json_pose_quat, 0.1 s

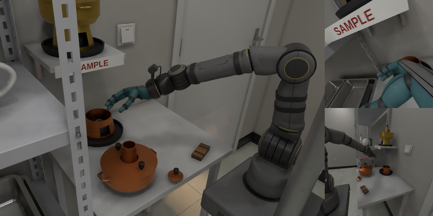R 436 342 1030, -8 91 -41, 97 -3 -24, 64, tips 13 1 104, 17 77 105, 4 77 105. Base. Camera -160 712 1427, 63 -60 -49, -66 -75 7
{"arm": {"position": [0.436, 0.342, 1.030], "rotation": [0.446, -0.646, -0.536, -0.310], "gripper": 0.064, "thumb": [0.013, 0.001, 0.104], "index": [0.017, 0.077, 0.105], "middle": [0.004, 0.077, 0.105]}, "base": [0.000, 0.000, 0.000]}

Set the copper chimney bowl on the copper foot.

{"arm": {"position": [0.431, 0.357, 1.027], "rotation": [0.445, -0.688, -0.452, -0.353]}}
